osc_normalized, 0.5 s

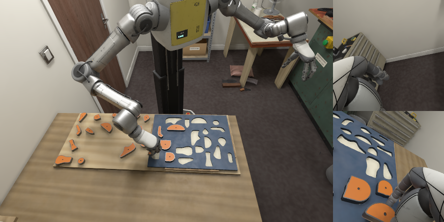R 471 -445 956, 0 0 -100, 81 58 0, 16, tips 15 28 134, 16 73 135, 7 48 69, -11 45 61. L 582 339 1162, 0 0 -100, -100 0 0, 104, tips 9 10 133, 25 -112 135, 6 -113 135, -11 -113 131. Base. Camera 892 -568 1737, -58 30 -75, 51 86 -6

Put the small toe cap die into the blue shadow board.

[0.253, 0.722, 0.004, -0.010, -0.003, 0.145, 0.97, 0.000, 0.000, 0.000, 0.000, 0.000, 0.000, 0.000, 0.000, 0.000, 0.000, 0.013, -0.004, 0.002, 0.002, -0.001, 0.000, 0.000, 0.000, -1.00, 0.000, 0.000, 0.000, 0.000, 0.000, 0.000, 0.000, 0.000, 0.000, 0.000, 0.000, 0.000, 0.000, 0.000, 0.000]
